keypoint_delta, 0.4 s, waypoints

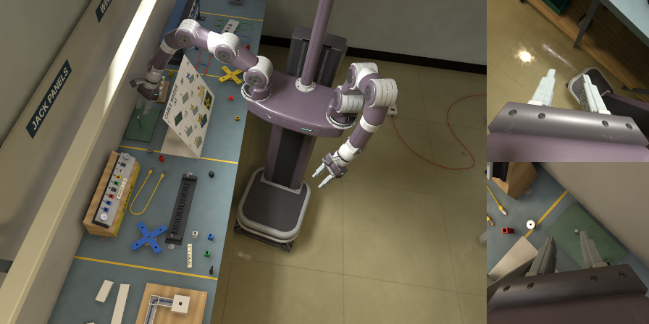R -393 1402 1266, -34 87 -36, -72 1 70, 42. L 394 1349 864, -46 86 -19, -38 1 93, 43. Base. Camera 1553, 5 82 57, 100 -6 0

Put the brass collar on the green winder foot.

R497538510490501503496500509 L500500500 B500500500
